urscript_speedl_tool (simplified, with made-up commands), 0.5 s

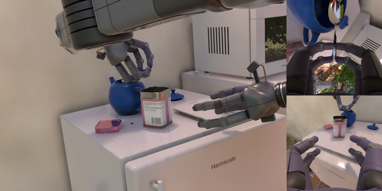R 156 252 830, -81 26 53, 55 0 84, 92, tips 22 -56 176, 22 56 176, -22 56 176, -22 -56 176. L -4 176 1081, 61 68 40, 26 -65 72, 0, tips 22 10 155, 22 -9 155, -22 -12 156, -22 12 156. Camera 1178, -2 23 97, 100 9 0

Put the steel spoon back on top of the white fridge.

right: speedl(in_tool([0.000, 0.000, 0.000, 0.00, 0.00, 0.00]), a=5)
right: rq_move(100)
right: set_thumb([0.000, 0.000, 0.000])
right: set_index([0.000, 0.000, 0.000])
right: set_middle([0.000, 0.000, 0.000])
right: set_ring([0.000, 0.000, 0.000])
left: speedl(in_tool([0.000, 0.000, -0.003, -0.04, -0.03, 0.01]), a=5)
left: rq_move(255)
left: set_thumb([0.000, 0.000, 0.000])
left: set_index([0.000, 0.000, 0.000])
left: set_middle([0.000, 0.000, 0.000])
left: set_ring([0.000, 0.000, 0.000])
